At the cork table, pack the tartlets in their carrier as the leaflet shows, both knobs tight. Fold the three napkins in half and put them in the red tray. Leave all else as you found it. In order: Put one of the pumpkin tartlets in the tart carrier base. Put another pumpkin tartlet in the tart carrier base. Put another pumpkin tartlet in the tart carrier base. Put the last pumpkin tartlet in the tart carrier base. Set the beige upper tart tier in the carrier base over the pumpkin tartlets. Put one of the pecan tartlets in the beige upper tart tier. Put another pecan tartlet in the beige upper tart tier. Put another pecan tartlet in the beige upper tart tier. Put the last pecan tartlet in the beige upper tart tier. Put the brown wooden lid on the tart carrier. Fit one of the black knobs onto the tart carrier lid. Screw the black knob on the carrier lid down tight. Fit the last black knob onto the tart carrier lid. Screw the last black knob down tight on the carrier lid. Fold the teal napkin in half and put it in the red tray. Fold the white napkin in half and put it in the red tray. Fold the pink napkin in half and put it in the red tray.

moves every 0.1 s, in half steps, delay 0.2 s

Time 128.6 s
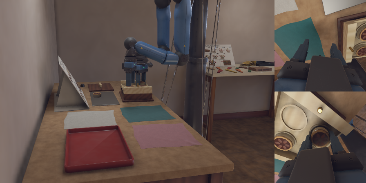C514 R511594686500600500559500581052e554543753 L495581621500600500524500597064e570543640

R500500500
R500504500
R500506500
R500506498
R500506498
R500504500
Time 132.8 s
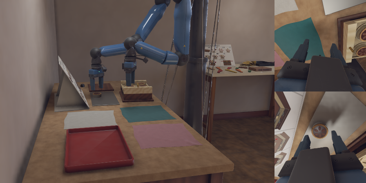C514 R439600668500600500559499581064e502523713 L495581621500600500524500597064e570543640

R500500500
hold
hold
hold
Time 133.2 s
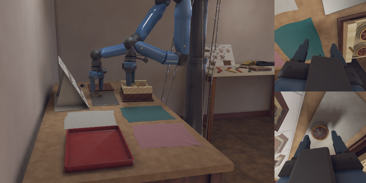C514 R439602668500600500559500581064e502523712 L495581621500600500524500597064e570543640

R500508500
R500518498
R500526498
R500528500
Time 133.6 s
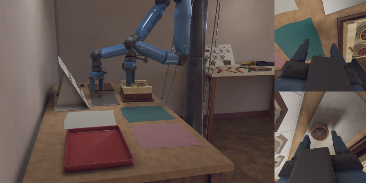C514 R439604668500600500559500581064e502522712 L495581621500600500524500597064e570543640

R500526500498502500500
R500520500
R500512500500500500500
R500502500
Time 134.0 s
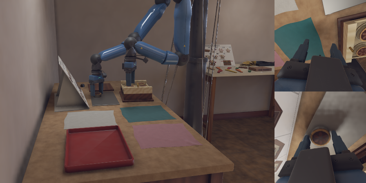C514 R439609668500600499560500580064e499520710 L495581621500600500524500597064e570543640

hold
hold
R500500500500500500497
R500500500500500500496
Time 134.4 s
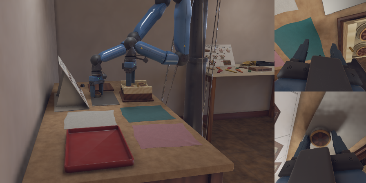C514 R439610668500600500560500580064e498519710 L495581621500600500524500597064e570543640

hold
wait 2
R500500500500500500497
hold
R500498500500500500497
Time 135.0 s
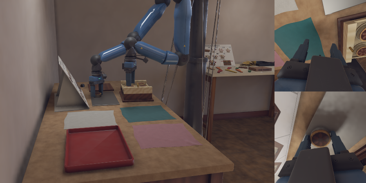C514 R439610668500600500560500580060e498519710 L495581621500600500524500597064e570543640

hold
hold
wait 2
R502500500500500500497
hold
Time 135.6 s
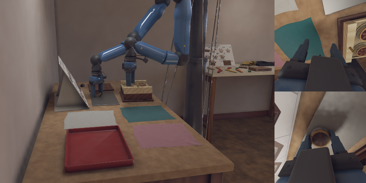C514 R439610668500600500560500580056e498519710 L495581621500600500524500597064e570543640

hold
hold
hold
hold
R500498500500500500497
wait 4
R500500500
hold
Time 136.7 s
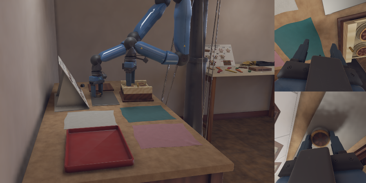C514 R439610668500600500560500580053e498519710 L495581621500600500524500597064e570543640

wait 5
R500496500
R500492500
R500488502
R500484502
R500480500
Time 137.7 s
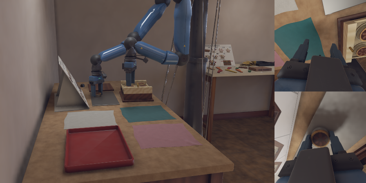C514 R439610668500600500560500580052e499519710 L495581621500600500524500597064e570543640

R502476500
R502472500
R500468500
R502466500
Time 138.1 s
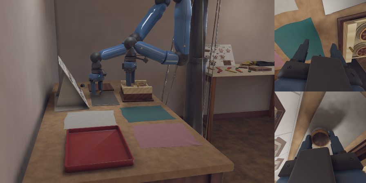C514 R439606668500600500560500580052e501521711 L495581621500600500524500597064e570543640

R504462502
R514462504
R526466508
R536472512
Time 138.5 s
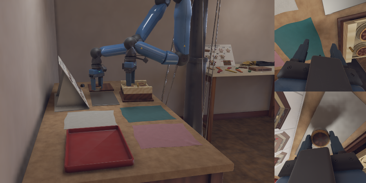C514 R439598668500600500560500580052e503524713 L495581621500600500524500597064e570543640

R544476514
R548480514
R548480514
R548482514
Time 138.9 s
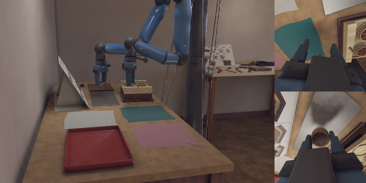C514 R446591670500600500560500580052e511530718 L495581621500600500524500597064e570543640

R550484514
R550488516
R550494516
R552498516
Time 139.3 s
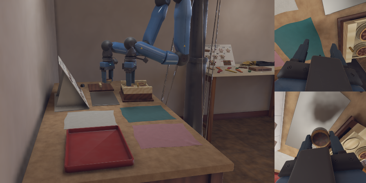C514 R457588673500600500560500580052e520535723 L495581621500600500524500597064e570543640

R552498514
R552500514
R552500514
R552500516
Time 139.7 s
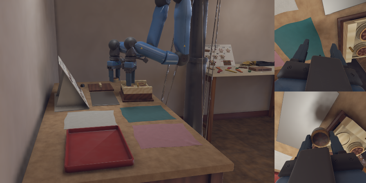C514 R468587677500600500560500580052e529539728 L495581621500600500524500597064e570543640

R550500516
R548500514500498500500
R546500514
R540504512
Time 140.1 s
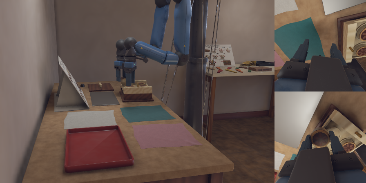C514 R480587680500600500560500580052e537542734 L495581621500600500524500597064e570543640

R534510510
R522518506
R514524504
R506522502
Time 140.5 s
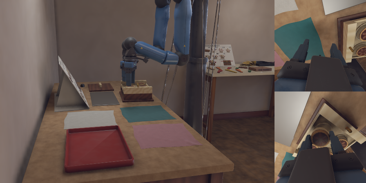C514 R489588683500600500559500581052e543543740 L495581621500600500524500597064e570543640

R502518500
R500514500
R500510500
R500504500
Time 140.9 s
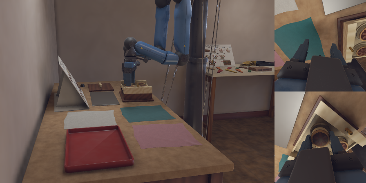C514 R491593683500600500559500581052e545543741 L495581621500600500524500597064e570543640

hold
hold
R500502500
R500504500
R500506500
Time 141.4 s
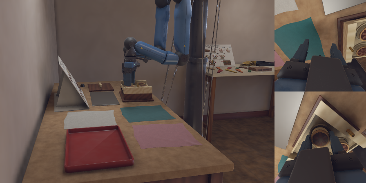C514 R491594683500600500559500581052e545543741 L495581621500600500524500597064e570543640

R500508500
R500508500
R500506500
hold
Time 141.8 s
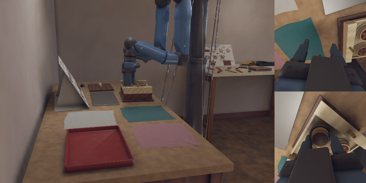C514 R490595683500600500559500581052e545543741 L495581621500600500524500597064e570543640

hold
hold
R502500500502502500512
hold
R500498500500500500500
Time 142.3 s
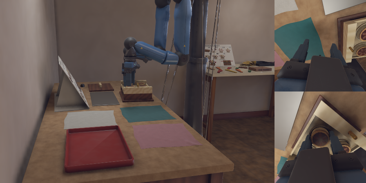C514 R490596683500600500559500581052e545543741 L495581621500600500524500597064e570543640

hold
hold
hold
hold
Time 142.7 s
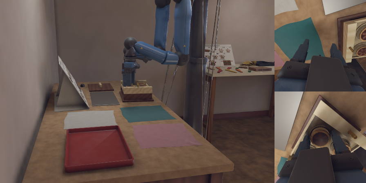C514 R491596683500600500559500580064e545543741 L495581621500600500524500597064e570543640

hold
R500488500
R500474500
R500460500
R496454502
R482454514
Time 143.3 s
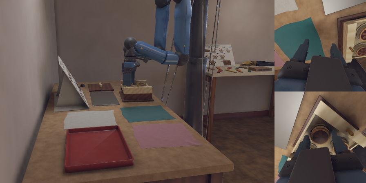C514 R491592683500600500559500580064e545543741 L495581621500600500524500597064e570543640

R464460526
R446474538500508500500
R432490549500514500500
R428498555500520500500
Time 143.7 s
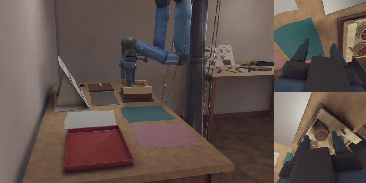C514 R485583687500600500560500580064e543543740 L495581621500600500524500597064e570543640

R430500557500526500500
R434504559502528500500
R438508562502526502500
R440510564500526502500
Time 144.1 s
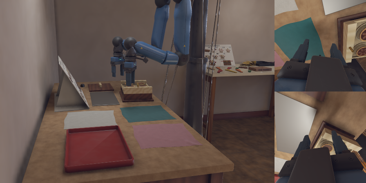C514 R470583699501600499573500569064e538542738 L495581621500600500524500597064e570543640

R443512566500528500500
R443512566502528500500
R443512566502526502500
R441512566500526502500
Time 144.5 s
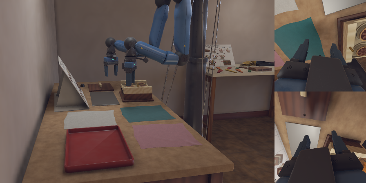C514 R456585713501600500585500552064e531541739 L495581621500600500524500597064e570543640

R440510564500526500500
R442510564500526500500
R444514564502526502500
R454526554502518502500
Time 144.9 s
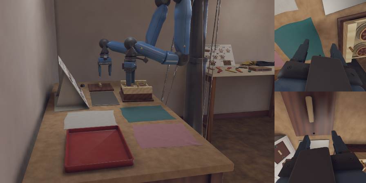C514 R443588728501600499594500534064e523539741 L495581621500600500524500597064e570543640

R466538540500508500500
R480546522
R494546506
R500538500
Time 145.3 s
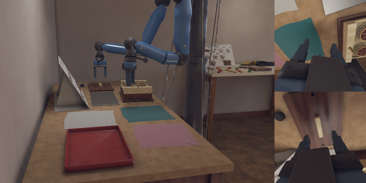C514 R434595738501600499597499523064e514536743 L495581621500600500524500597064e570543640

R502530500
R500516500
hold
hold
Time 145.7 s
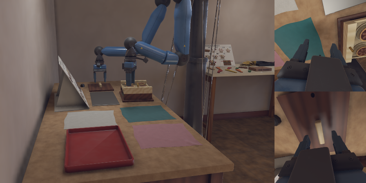C514 R434603739500600500597500523064e513536743 L495581621500600500524500597064e570543640

hold
R502508498500500500497
R502518498
R502524500
R502524500500500502497
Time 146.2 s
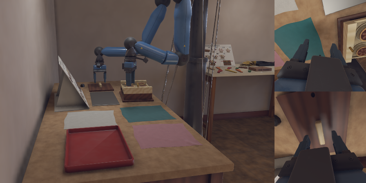C514 R434604739500600500597500523064e513536743 L495581621500600500524500597064e570543640

R500524500
R500520500500500500497
R500510500
R500502500500500500497
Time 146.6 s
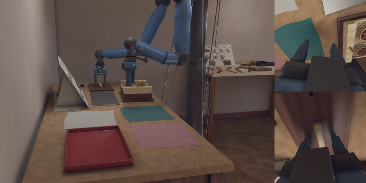C514 R434609739500600500597500524059e513536743 L495581621500600500524500597064e570543640

R500500500
R500500500500500500497
hold
R500498500500500500460
